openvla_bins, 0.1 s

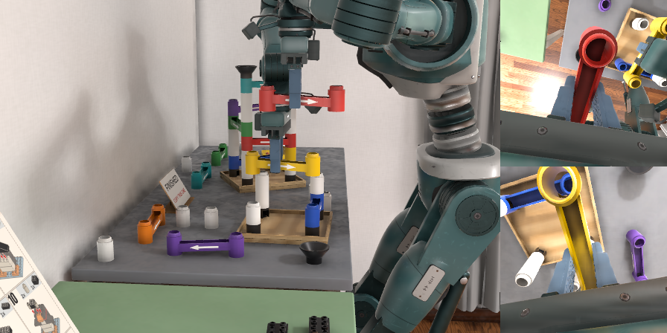R 57 -3 1466, 1 98 22, -19 22 -96, 23. L 85 -124 1289, 1 98 22, 10 -22 97, 23. Base. Camera 486, -1 -98 -22

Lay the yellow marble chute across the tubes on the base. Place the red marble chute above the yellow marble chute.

128 136 130 128 128 128 0 128 128 128 128 128 128 0 128 128 128
